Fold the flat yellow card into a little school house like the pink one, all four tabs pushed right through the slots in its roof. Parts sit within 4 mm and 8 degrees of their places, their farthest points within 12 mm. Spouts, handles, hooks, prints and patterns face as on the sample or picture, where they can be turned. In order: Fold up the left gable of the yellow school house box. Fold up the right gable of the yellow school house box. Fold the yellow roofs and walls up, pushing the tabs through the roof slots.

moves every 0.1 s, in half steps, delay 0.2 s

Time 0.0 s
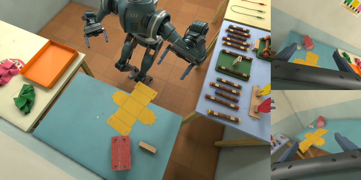C566 R432661401529524408405512473110e391709488 L530625325444538427417473550110e590672381

hold
R500494500 L500494500
R500480500e498482499 L500480500e500480500
R500464500e500464500 L500464500e500464500
R500450500e499452497 L500452500e500452500
R500448500e497450493 L500448500e502448501
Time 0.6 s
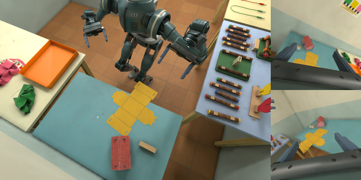C566 R432657401530524408405512473110e391705487 L530620325444538427417473550110e590667381

R500454500e499454497 L500452500e502452501
R500462500e502460504 L500462500e500462500
R500474500e505470510 L500474500e496476500
R500490500e503486509
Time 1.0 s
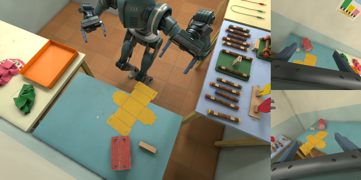C566 R432647401530524408405512473110e390695487 L530610325443538427418473550110e590657381

hold
R500500500 L500500500
hold
hold
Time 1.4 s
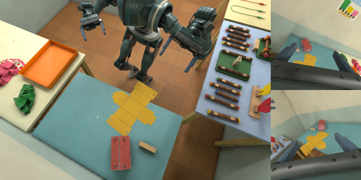C566 R432646401529524408405512473110e391694488 L530609325444538427417473550110e590656381

B501501502
B506504511
B513511527
B521518543
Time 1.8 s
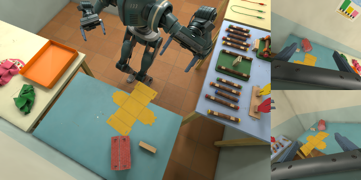C566 R432645400531524408405511471110e391694486 L532609325444537426417473549110e591656381

B527523556
B531527565
B533529569
B533529569
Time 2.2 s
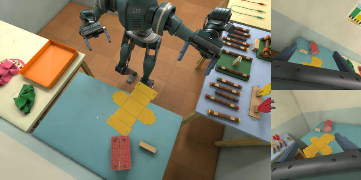C566 R446646376545524414410512457110e392694455 L556609318457538418410473535110e606656382

B530526564
B525522554
B519517541
B512510525
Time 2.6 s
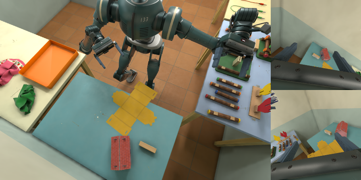C566 R468646351560524424420512441110e400694418 L587609314473538411405473518110e623656387

hold
hold
hold
hold
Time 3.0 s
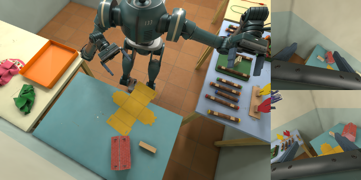C566 R474645346563524426423512437110e402694410 L594609315477537410405473514110e627656389

hold
hold
hold
hold
Le493508486
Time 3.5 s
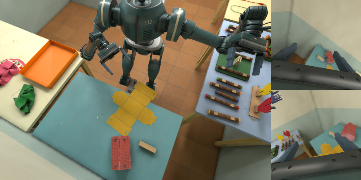C566 R474646346563524426423512437110e402694410 L594609315477538410405473514110e627656389

Le487512475
L500500500e485512471
Le486512474
Le482512469
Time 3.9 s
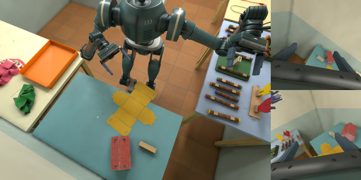C566 R474646346563524426423511437110e402694410 L594609315477538410405473514110e625658385

Le480512468
R501502498500500500471 L497502498501502498480e482508472
R503504492501498503500 L491504492500506496500
R504510486504496505500 L479506484502514489500
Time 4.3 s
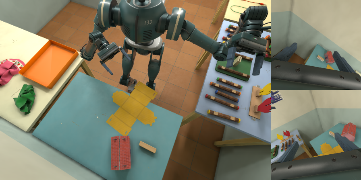C566 R474646346563524426423511437110e402694410 L594609315476538411405473514110e621660379

R506516475506496509500 L467508474504522483500
R508522469507496512500 L457512467504528479500
R508528469507494512500 L453518465504530476500
R508532469507494512500 L451524466504532476500
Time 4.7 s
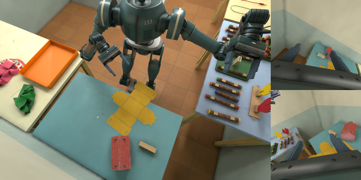C566 R475649341564531429424509436081e403692407 L587611310468543416405484528090e623656379

R508532472508494510500 L451528466504532479500e504472498
R508534472508494510500 L451532466504532479500e495478485
R507538474507494512500 L451536469504530479500e485492471
R507538478505494510500 L449542469502530478500
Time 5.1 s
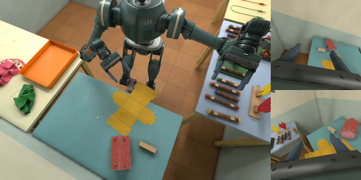C566 R477656335564539434427507432081e404690404 L577617302457552426413498549090e624650379

R509538479506496509500 L447548468504532476500
R507538478506496509500 L449554469505532477500
R507540481506496509500 L447558471505532477500
R506540483505496508500 L448562474505530477500
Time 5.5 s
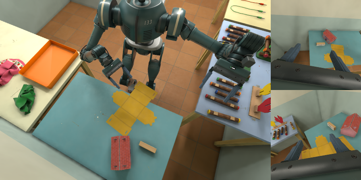C566 R479664330564547439429505430081e405690403 L566627296451562439427510568090e617651369

R505542484505496508500 L447564475504530476500
R507544485506496509500 L448570478504530476500
R507542485505496508500 L448574481504530479500
R507542485505496508500 L449576484504530479500
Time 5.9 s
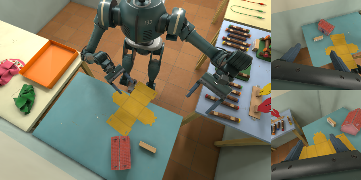C566 R480673327563553443431504428081e406690402 L555641291450572452447518583090e610654362

R506542487505496508500 L449578486505530477500
R507542490505496508500 L450580489504530476500
R507542490505496508500 L451584492504532476500
R507544490506496506500 L453586496505532477500
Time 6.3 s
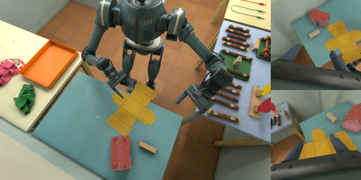C566 R482682324561558446433502426081e407691402 L544658288453582466471522593090e602658356

R505544489503496507500 L456586498505530477500
R504544491503496507500 L458584502504530476500
R504544493505496508500 L462584504505530477500
R507544493506498506500 L463584505505530477500
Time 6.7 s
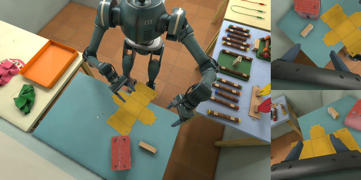C566 R483692322560563450435501424081e409692402 L534676287462590479498522598090e595662352

R507544493504498505500 L467584507502530478500
R504542493504496505500e513510501 L470582509502532478500
R503544495503496507500 L472582510505532477500
R506544494503496507500 L474580511505530477500
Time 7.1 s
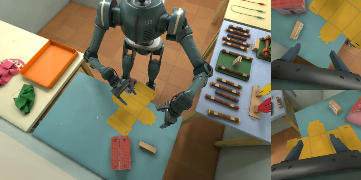C566 R484701321558567454437501422081e411694402 L527694289474596489523517596090e587665349

R506544494503498507500 L478578512505530477500
R506544494504498505500 L482576512504530476500e459520493
R505544496504496505500 L485570512502530478500
R502538497504496505500 L487560509503526481500
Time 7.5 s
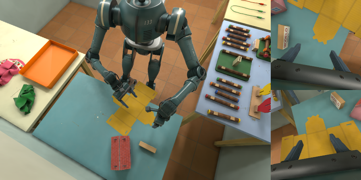C566 R485711319556571457439500421081e413695402 L522711292489599497547507588090e579669347

R501526498502498504500 L492542505501518487500
R503514499501500503500 L495524504502510494500
R503506499 L499510502502504497500
hold
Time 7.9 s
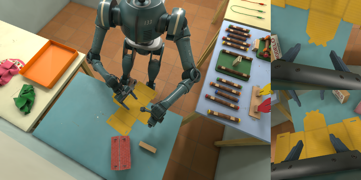C566 R486717319555573459440500420081e414696402 L520721293499600500560500580090e573671346

L500498500
hold
R500504500 L502504501
R500518500 L502518501
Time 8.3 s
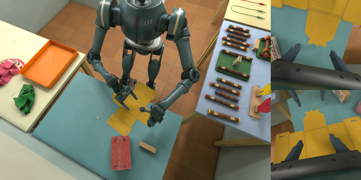C566 R486717319555573459440500420081e415696401 L520721293500600501560499580090e573671346

R501538498 L503534502
R502554497 L505546503
R505558496500498500500 L505550503
R503552499 L503544502
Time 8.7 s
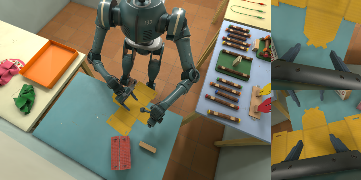C566 R486724318555573459440500420081e416697403 L521727294500600501560499580090e573673347

R500538500 L502532501
R498522499 L500520500
R498516499 L500510500
hold
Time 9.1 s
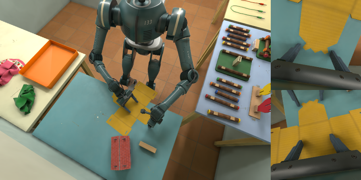C566 R487731318556572459441500420081e417699404 L521734294500600501560499580090e573675348

hold
L501504498499500502496
L501502498
hold
L499502497498500499496
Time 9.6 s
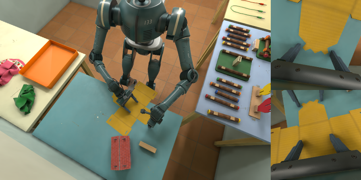C566 R487731318556572459441501419081e417699404 L521734294500600501560499580086e573675348

hold
L498502496499500502496
hold
L499502497500500500496
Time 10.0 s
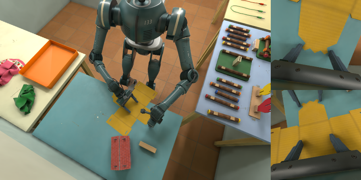C566 R487731318556572459441501419081e417699404 L521734294501600500560499580080e573675348

hold
hold
L500498500500500500496
L500492500
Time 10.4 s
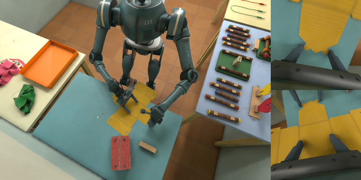C566 R487731318556572459441501419081e417699404 L521734294500600500560500580078e573675348

L496478502501500503500
L492464505502500504500
L484450511510502514500
L474440519520502525500
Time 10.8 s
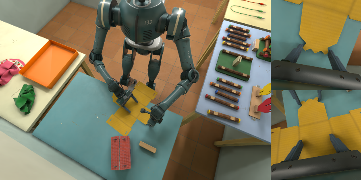C566 R487731318556572459441501419081e417699404 L521729294500600500560500580078e574674348

L465438525523502531500
L460444529524500532500e497502501
L455454533526500533500
L450462537526502533500
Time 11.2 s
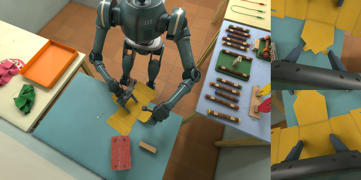C566 R487731318556572459441501419081e417699404 L515716298480597514560500580078e574672347

L445470541526502533500
L443480544526500533500
L436492547524500532500
L430502553521502526500
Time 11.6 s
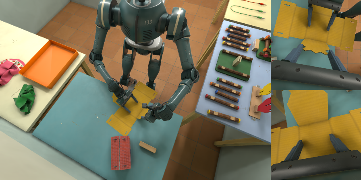C566 R487731318556572459441501419081e417699404 L505708306458586530560501580078e573674348

L426516555515502517500
L430526553
L449528538
L469522525
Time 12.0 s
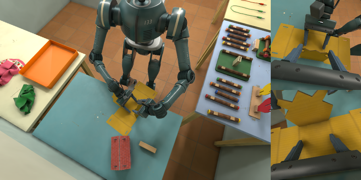C566 R487731318556572459441501419081e417699404 L490709317447576539560501580078e569680350

L485510512
hold
hold
hold
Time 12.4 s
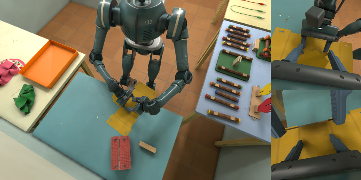C566 R487731318556572459441501419081e417699404 L486712320448576539560501580077e567682351

R497500501 L498502503
R493488503503500507500 L495506504
R472484518509500515500 L492510505
R449486534517500525500 L488512507
R436498544523500531500 L485518509
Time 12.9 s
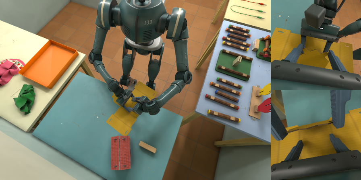C566 R484729320552576462441500419081e415697403 L485712321448576539560500580077e566683351

R434504548524500532500e472478496 L481522511
R434506548524500532500e476482496 L481528511502500501500
R434504548522500533500 L480534513
R432504549523500534500 L480542516
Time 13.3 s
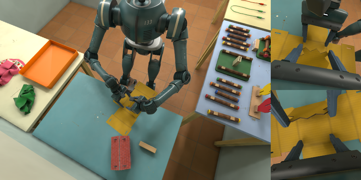C566 R470729330533591476441500419081e409693403 L481717323448575540560500580078e564685352

R434502548524500532500 L481546514
R434504548524500532500 L485548512502500501500
R441506543520500527500 L487546509
R459516531516500520500 L491536506
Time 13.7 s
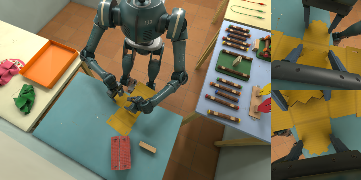C566 R456730340510599492441500419081e404688402 L477726326447575540560500580078e562688354

R477522516510500511500 L496520502
R491522506 L500510500
R496516502
R500514500 L500506500500500500500
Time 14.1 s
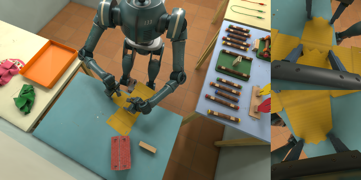C566 R450733345500600500441500419081e403687402 L476730327447574540560500580077e561690355

hold
hold
R499508502499502502496
R499504502
